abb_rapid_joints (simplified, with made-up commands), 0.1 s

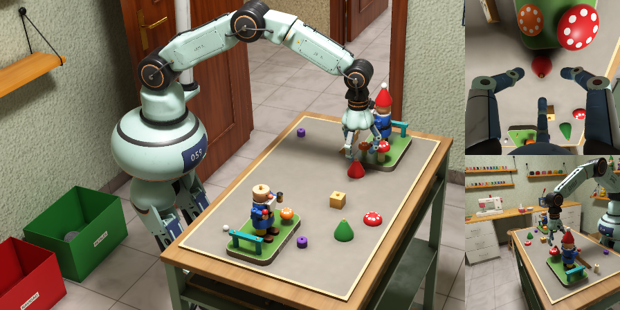R joints -8 50 65 -1 60 43, 626 92 98, -1 0 -100, 82 -57 0, 67, tips 0 -42 147, 36 21 146, -36 21 147. Torso joints 306. Base. Camera 1226 -1499 1126, -47 71 -52, 86 51 -9
MoveAbsJ [-8.2,50.3,64.8,-1.0,59.7,43.2], v10, fine, tool0;
g_MoveTo 67.0;
Set_thumb [0.0,-41.5,146.5];
Set_index [36.0,20.8,146.4];
Set_middle [-35.9,20.6,146.6];
Set_torso [305.9];
Set_base [0.0,0.0,0.0];

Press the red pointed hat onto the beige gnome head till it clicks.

MoveAbsJ [-8.1,50.2,64.9,-0.8,59.6,43.0], v10, fine, tool0;
Set_thumb [0.0,-41.7,146.5];
Set_index [36.1,20.9,146.4];
Set_middle [-36.1,20.6,146.6];
Set_base [0.0,-0.1,0.0];
